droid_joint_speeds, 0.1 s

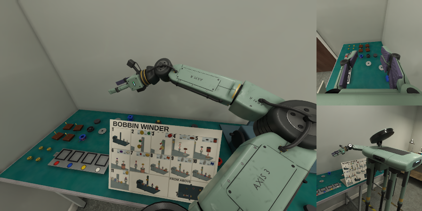R joints 55 114 -75 110 -19 38 -45, 664 269 330, 5 92 -39, 100 -8 -5, 62. Torso joints 607. Base. Camera 243 12 553, 80 11 -58, 14 -99 0

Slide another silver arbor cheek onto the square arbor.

[-0.09, 0.01, -0.07, -0.06, 0.01, 0.06, 0.02, 0.48, 0.000, 0.000, 0.000, 0.00]
